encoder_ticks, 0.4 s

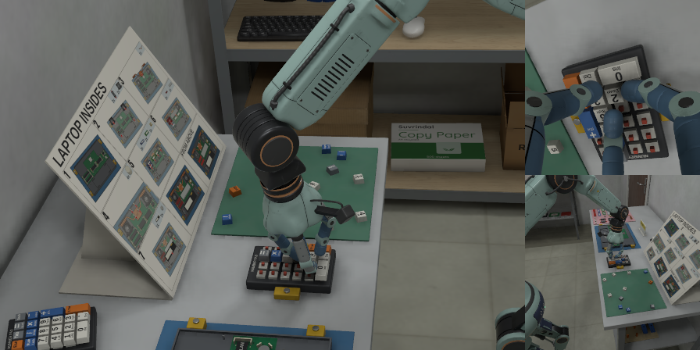R joints -27 44 83 -6 61 -8, 463 232 50, -18 -14 -97, 76 61 -22, 20, tips 0 -18 147, 16 8 147, -16 10 146. Torso joints 290. Base. Camera 338 1250 960, 14 -80 -59, -99 -12 -8
1742,2544,2987,1977,2737,1957,20,0,-18,147,16,8,147,-16,10,146,290,0,0,2048

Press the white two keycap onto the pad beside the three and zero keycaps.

1744,2517,3022,1978,2706,1956,5,0,-10,147,8,4,147,-11,6,146,290,0,0,2048
